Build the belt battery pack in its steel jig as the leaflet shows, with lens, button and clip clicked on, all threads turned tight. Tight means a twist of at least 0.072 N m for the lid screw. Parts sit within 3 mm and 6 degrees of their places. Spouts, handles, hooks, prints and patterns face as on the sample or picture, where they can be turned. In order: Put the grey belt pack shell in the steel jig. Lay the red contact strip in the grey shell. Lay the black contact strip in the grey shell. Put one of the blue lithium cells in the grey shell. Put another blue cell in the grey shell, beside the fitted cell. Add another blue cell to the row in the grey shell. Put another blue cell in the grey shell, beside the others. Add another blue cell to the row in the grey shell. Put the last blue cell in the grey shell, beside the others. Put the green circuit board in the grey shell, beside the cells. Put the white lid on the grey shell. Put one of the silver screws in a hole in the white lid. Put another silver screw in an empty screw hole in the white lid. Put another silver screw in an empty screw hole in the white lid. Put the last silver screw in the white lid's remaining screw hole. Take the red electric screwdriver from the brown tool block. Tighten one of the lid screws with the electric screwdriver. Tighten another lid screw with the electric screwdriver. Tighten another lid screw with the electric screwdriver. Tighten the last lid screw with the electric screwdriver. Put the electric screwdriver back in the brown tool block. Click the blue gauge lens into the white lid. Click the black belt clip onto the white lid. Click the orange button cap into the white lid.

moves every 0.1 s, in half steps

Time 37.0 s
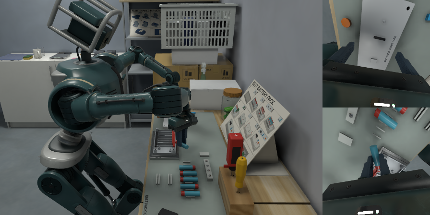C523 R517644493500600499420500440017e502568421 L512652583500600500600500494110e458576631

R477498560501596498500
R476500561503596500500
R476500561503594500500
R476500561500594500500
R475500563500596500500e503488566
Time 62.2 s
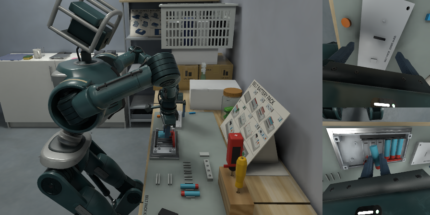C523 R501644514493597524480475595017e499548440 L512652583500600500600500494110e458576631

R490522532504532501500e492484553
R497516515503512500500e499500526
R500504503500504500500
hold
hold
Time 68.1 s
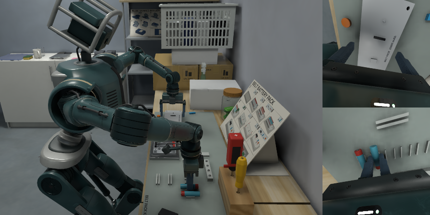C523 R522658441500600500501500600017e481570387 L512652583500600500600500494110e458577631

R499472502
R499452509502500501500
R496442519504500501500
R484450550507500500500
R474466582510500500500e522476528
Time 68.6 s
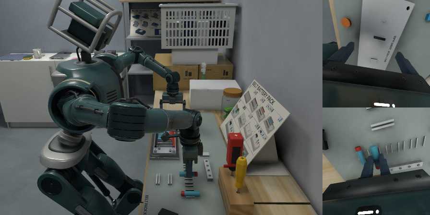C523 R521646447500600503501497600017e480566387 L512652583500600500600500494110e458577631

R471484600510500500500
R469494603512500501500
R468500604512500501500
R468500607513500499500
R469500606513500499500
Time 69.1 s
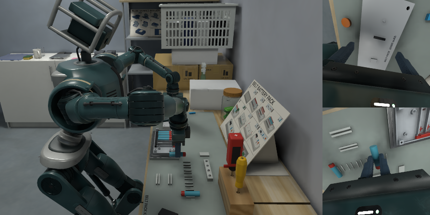C523 R512644475500599513501487599017e491564400 L512652583500600500600500494110e458577631

R468500604512500501500e540496568
R468500604510500500500
R469498606511500498500
R468500604513500499500
R471506597512500501500
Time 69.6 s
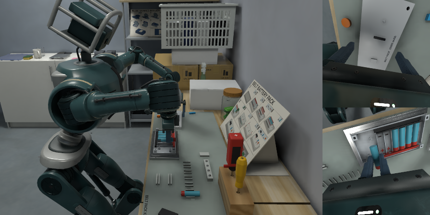C523 R503644504500597523501477597017e501564421 L512652583500600500600500494110e458577631

R479516571507500500500
R489522536e511508537
R495514514503500500500
R499504504
hold
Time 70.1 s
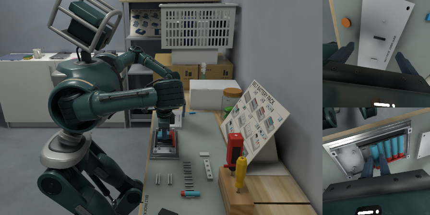C523 R499647515500596527501473596017e504566430 L512652583500600500600500494110e458576631

hold
R501506498
R501512498
R501516498
R500516500
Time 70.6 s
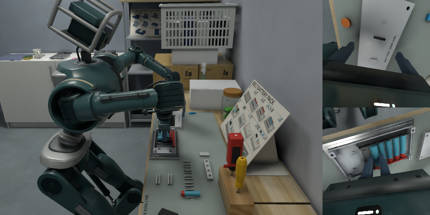C523 R499650515500596527501473596017e504568430 L512652583500600500600500494110e458576631

R500516500
R500514500
R500508500
hold
hold
R498502499500500500510
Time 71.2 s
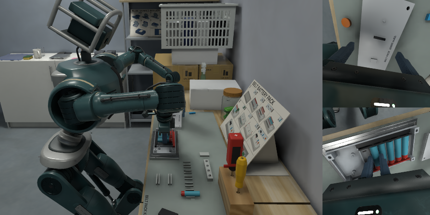C523 R499652515500596527501473596017e505569431 L512652583500600500600500494110e458576631

R498502499500500500505
hold
R500502500
hold
hold
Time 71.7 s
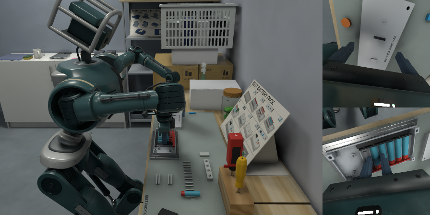C523 R499652515500596527501473596022e505569431 L512652583500600500600500494110e458576631

R500490500
R502478497
R506470477
R514468453497500500504
R519480428493500500500
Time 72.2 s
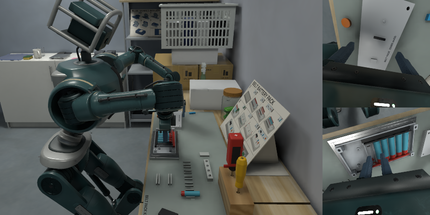C523 R501647510500597526502474597026e503566425 L512652583500600500600500494110e458576631

R525492410490500500500
R526498401490500500500e468488424
R526500401492500501500e463488427
R526502401490500500500e463498432
R526502401490500500500e460502435
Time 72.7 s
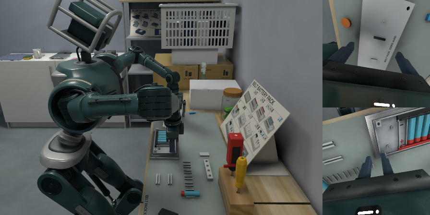C523 R508646483500598518502482598026e494564404 L512652583500600500600500494110e458577631

R526500401490500500500e456498437
R527500399490500500500
R526500401490500500500
R526500401490500500500
R525500403490500500500
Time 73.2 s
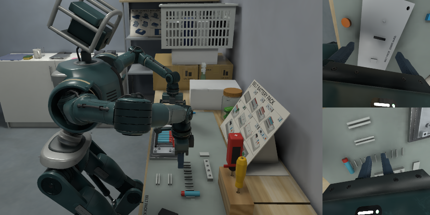C523 R516646456500600509501491600026e481565388 L512652583500600500600500494110e458577631

R527502404490500500500
R526508405490500500500e465506470
R524518411490500500500e471516475
R515528444493500500500e488526486
R506534477e501524496
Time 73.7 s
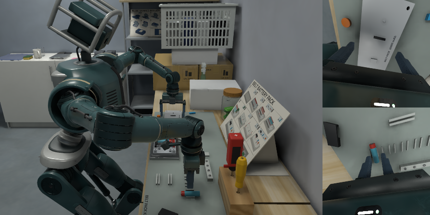C523 R522649433499600502501498600026e472569380 L512652583500600500600500494110e458577631

R503522495497500500500
hold
hold
hold
R500506500
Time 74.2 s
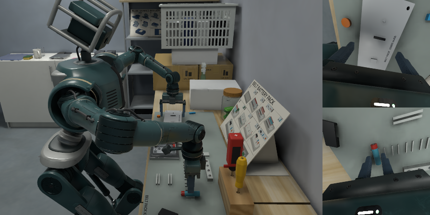C523 R522652432499600500501500600026e473571381 L512652583500600500600500494110e458576631

R500514500498500499500
R500518500
R502518501
R502516501
R500514500
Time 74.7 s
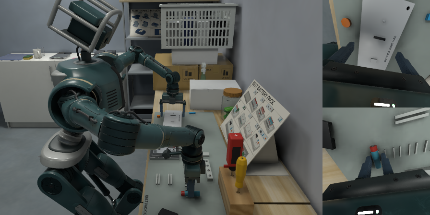C523 R522657432500600500501500600026e475572381 L512652583500600500600500494110e458576631

R500508500
hold
hold
R500500500500500500485
hold
hold
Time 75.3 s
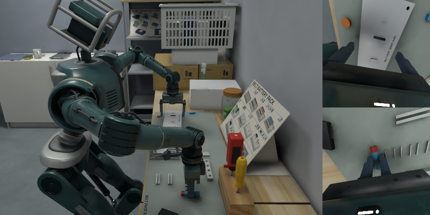C523 R522658432500600500501500600018e475573381 L512652583500600500600500494110e458576631

hold
hold
hold
R500488500
R499474502501498498500
R499456504498484499500
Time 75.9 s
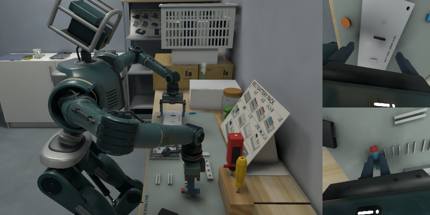C523 R522655432500600500501500600017e474572381 L512652583500600500600500494110e458576631

R496446512497464500500
R490448535496438499500
R483462559493416500500e526472526
R482480573492406497500e538474537
R480494579493406495500e539484538
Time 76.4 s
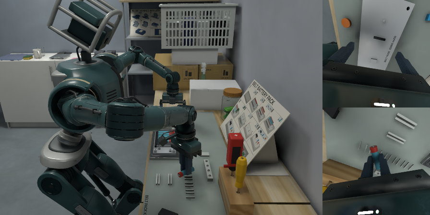C523 R519644446504600495434506575017e478566385 L512652583500600500600500494110e458576631

R478500583495404494500e542490542
R478500583496406492500e539492542
R479500585497404493500e538492544
R479500585499404494500e535494544
R479498585500406493500e532496542
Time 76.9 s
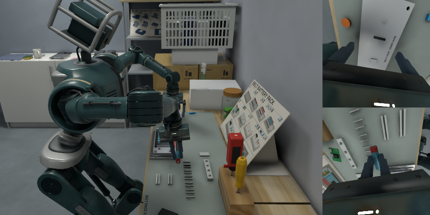C523 R512644469514599501401514493017e489563398 L512652583500600500600500494110e458577631

R477498584503406492500e529498542
R477500584505406493500e527502541
R475502587505404493500e528506544
R475500587506404495500e526508546
R474498585507406497500e525512545
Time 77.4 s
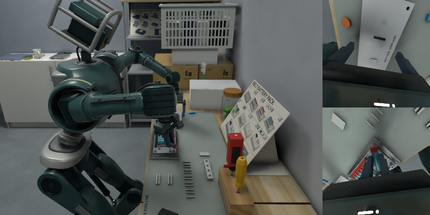C523 R505644493511598519445522419017e497564411 L512652583500600500600500494110e458576631

R473502584507406497500e525518547
R472506581507410497500e524520549
R478514558506440499500e518522540
R486522534503470500500e513522526
R494516515503488500500e506512516
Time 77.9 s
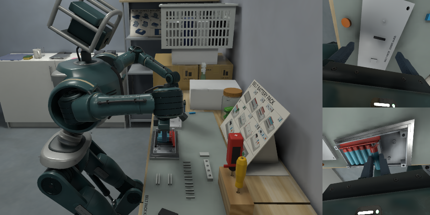C523 R499647509500596527498527404017e503569422 L512652583500600500600500494110e458576631

hold
hold
hold
R501506498
R503512500
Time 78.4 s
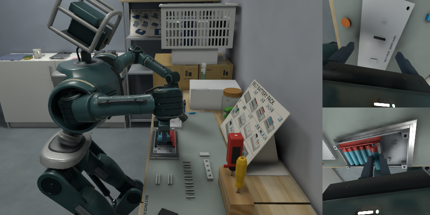C523 R499648509500596527498527404017e503570423 L512652583500600500600500494110e458577631

R503516500
R500516500
R500516500
R500516500
R500510500
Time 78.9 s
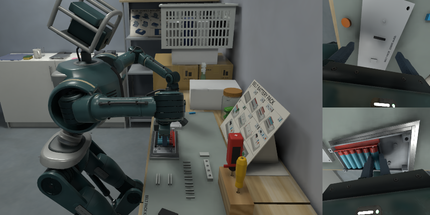C523 R500652509500596527498527404017e504573423 L512652583500600500600500494110e458577631

hold
hold
R500502500500500500510
R500502500500500500505
hold
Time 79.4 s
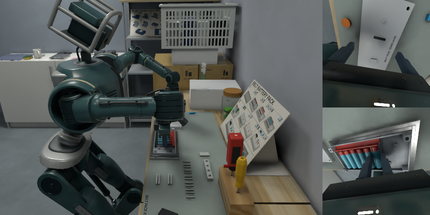C523 R500652509500596527498527404022e504573424 L512652583500600500600500494110e458577631

hold
hold
hold
hold
R500492500
R504480498
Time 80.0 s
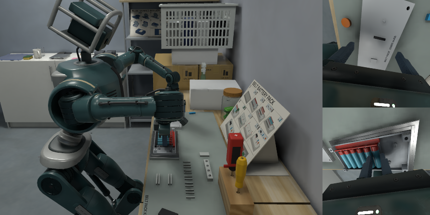C523 R500651509499596527498527404022e504572423 L512652583500600500600500494110e458577631

R519468487497502500500
R536468474496506499504
R557478457493510500500
R575490443490512500500
R581498437489514502500
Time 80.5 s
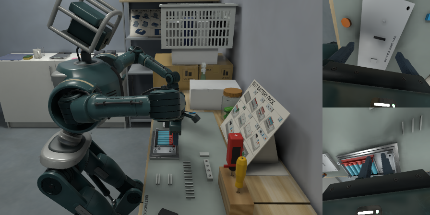C523 R514645499501598521491521403026e501569417 L512652583500600500600500494110e458577631

R581502437489516502500
R578502438489514502500e493496485
R580500436489514502500
R580498439490514500500
R579500441489514502500
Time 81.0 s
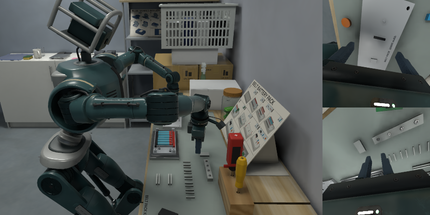C523 R537645481502599511477511403026e499569412 L512652583500600500600500494110e458577631

R578502438489514502500
R577504440489514502500
R575512443489516502500
R566524449490514503500
R540534467493508503500
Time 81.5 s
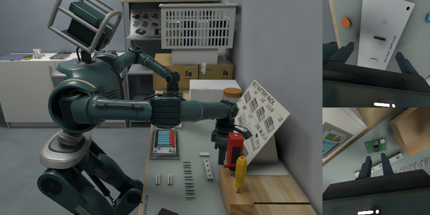C523 R556649466499600502464501407026e502574416 L512652583500600500600500494110e458577631

R514536490496504499500
R503524500
hold
hold
hold
R500506500
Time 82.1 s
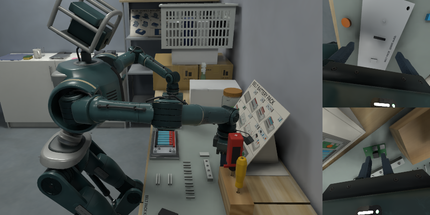C523 R557654466499600501463500407026e502577418 L512652583500600500600500494110e458577631

R500514503498500499500
R500518503
R500518500
R500518497
R500516500
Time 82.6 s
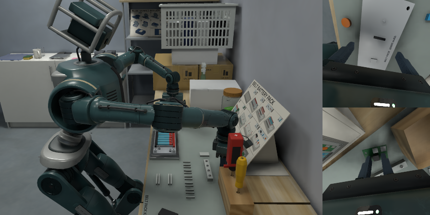C523 R557657466500600500463500407026e503579419 L512652583500600500600500494110e458577631

hold
hold
R500500500500500500484
hold
hold
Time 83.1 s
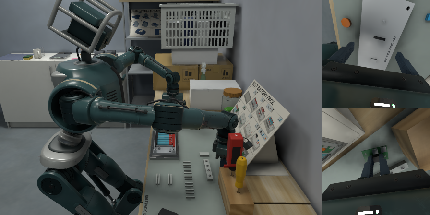C523 R557659466500600500463500407016e503580419 L512652583500600500600500494110e458577631

hold
hold
hold
R500488500
R500476500500502500500e500482500
R497460500500506500500e496472495
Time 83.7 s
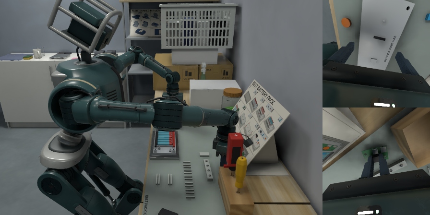C523 R557656466500600500462500408015e503578419 L512652583500600500600500494110e458577631

R491448506500514500500e493466490
R468446521500530500500e491458489
R441456539500542500500
R423476546500548500500
R418492550500550500500
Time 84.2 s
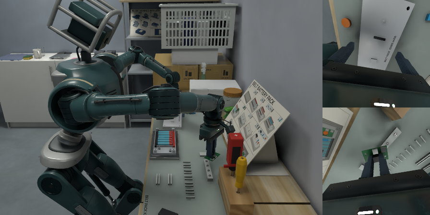C523 R543645475500600500433500426015e501568416 L512652583500600500600500494110e458576631

R416500553500550500500
R416502553500550500500
R417500551502550501500
R416500553502550501500e502474528
R415500555501550498500
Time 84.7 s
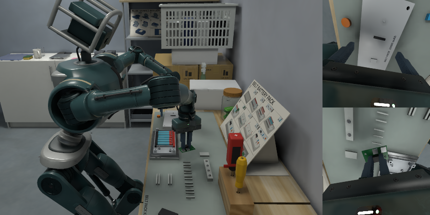C523 R519645489500600500406500465015e501561421 L512652583500600500600500494110e458576631

R416500553500550500500
R419502553502548501500
R424506549502546501500
R446512535500530500500
R469518520500514500500
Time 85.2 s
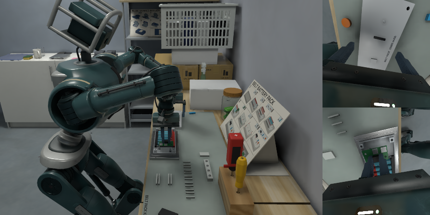C523 R500647501499600499400499500015e502557433 L512652583500600500600500494110e458577631

R487516508
R497506500
hold
hold
hold
R500502500503500500500
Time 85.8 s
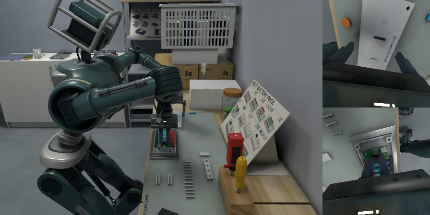C523 R499648501499600500400499502015e503558434 L512652583500600500600500494110e458577631

R500506500506500499500
R500508500504498501500
R500508500504498501500
R500508500
R500510500
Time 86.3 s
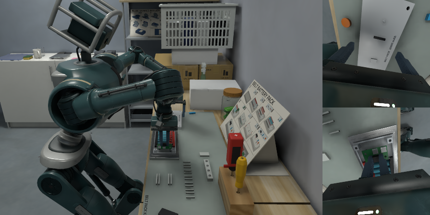C523 R499650501499600504400499501015e503560432 L512652583500600500600500494110e458577631

R500512500
R500512500e501500506
R500510500
R500510500
R500508500
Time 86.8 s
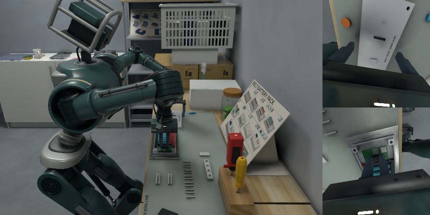C523 R499653501499600504400499501015e503561434 L512652583500600500600500494110e458577631

R500500500
hold
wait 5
L502508501
L502514501
L502518501
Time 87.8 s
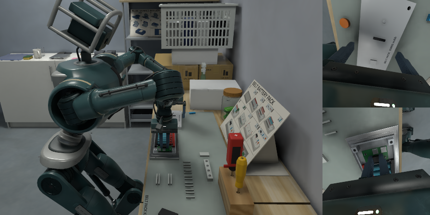C523 R499653501499600504400499501015e503561434 L512654583500600500600500494110e458577631

L502520501
L500518500
L499514502e499512502
L499508502
hold
